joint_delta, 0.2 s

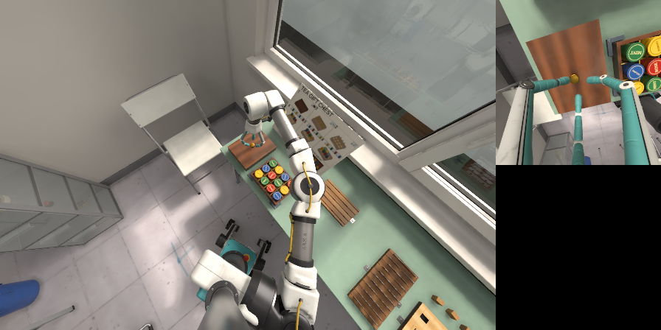R joints 115 -14 -91 38 -81 96 30, 652 218 109, -1 -1 -100, -93 -37 2, 39, tips 0 -26 200, 23 13 200, -22 13 199. Torso joints 161. Base. Camera 260 27 907, 31 18 -93, 49 -87 0

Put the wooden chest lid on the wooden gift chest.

R499479497462496493483501t500500500i500500500m500500500 B500500500
